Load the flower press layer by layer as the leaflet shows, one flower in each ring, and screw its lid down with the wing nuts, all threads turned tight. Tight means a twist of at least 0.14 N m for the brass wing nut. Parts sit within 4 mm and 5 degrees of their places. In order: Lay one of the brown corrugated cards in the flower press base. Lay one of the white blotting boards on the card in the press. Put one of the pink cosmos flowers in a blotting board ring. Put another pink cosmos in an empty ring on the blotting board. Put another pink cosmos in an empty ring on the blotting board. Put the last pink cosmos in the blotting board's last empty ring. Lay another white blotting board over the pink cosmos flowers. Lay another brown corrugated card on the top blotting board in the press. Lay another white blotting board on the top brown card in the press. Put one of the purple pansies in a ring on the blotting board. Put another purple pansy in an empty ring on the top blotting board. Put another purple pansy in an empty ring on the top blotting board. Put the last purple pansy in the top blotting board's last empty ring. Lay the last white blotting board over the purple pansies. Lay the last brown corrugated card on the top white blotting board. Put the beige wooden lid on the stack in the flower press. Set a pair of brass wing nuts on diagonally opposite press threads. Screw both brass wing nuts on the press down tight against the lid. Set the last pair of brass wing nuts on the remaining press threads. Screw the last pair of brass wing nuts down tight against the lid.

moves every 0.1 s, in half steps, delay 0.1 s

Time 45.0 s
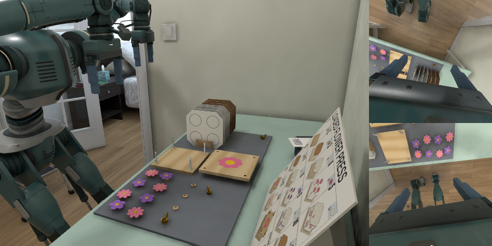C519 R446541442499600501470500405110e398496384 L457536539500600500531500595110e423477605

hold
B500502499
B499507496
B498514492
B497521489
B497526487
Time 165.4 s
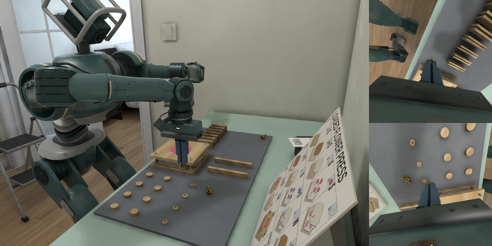C519 R496597436500600499409500542003e432529399 L491595510500600500598500479003e511555581

R520506573 L475506440500528500500
R514510551501498498500 L482508456497520501500
R507508525 L488508478497510501500
R503502508 L496504494
L500500500
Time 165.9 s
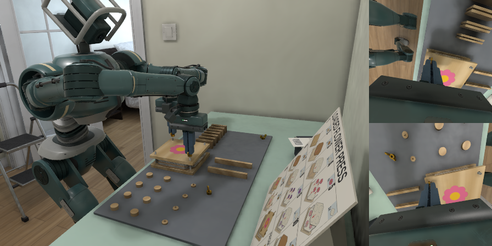C519 R501599453500600500409500541003e442529408 L485596496499600499591500458003e512556565

hold
R499502497
R499506497 L500504500
R498508499 L497510501503500499500
R500510500 L497512501
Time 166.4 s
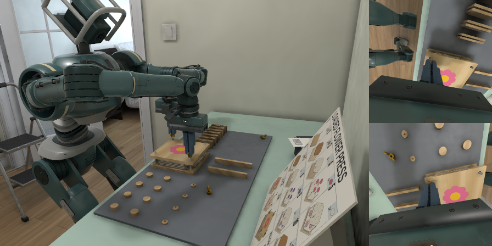C519 R501599453500600500409500541003e442530408 L485597496499600499591500458003e512556565

R500510500 L500508500
R500510500 L500508500
R500510500 L500512500
R501506498
R500506500499500502500
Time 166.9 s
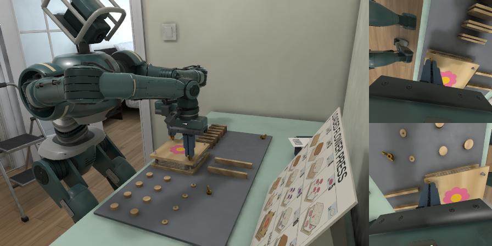C519 R501601453501600500409500541003e442531408 L485598496500600500591500458003e512557564

hold
hold
L503508499
L503504499
L504502502
hold
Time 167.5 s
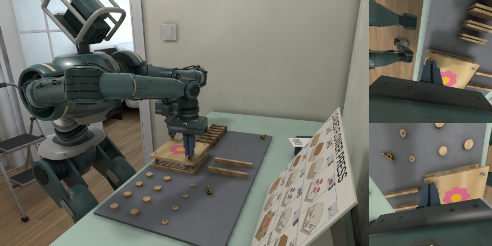C519 R501601453500600500409500541003e442531408 L485598496500600500591500458003e512557564

L499502502
L497500501
L498500499
L496500498
L497500497
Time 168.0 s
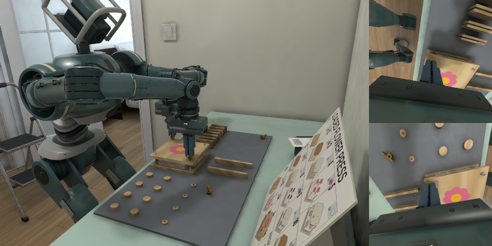C519 R501601453500600500409500541003e442531408 L485598496500600500591500458003e512557565

L498500495
L500500496
L502500496
hold
L503500499
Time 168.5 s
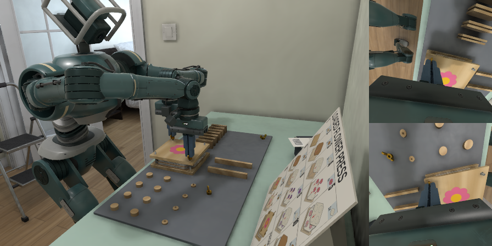C519 R501601453500600500409500541003e442531408 L485598496500600501591500458003e512557564

L501500498
L498500499
L498504499
L500508500
hold
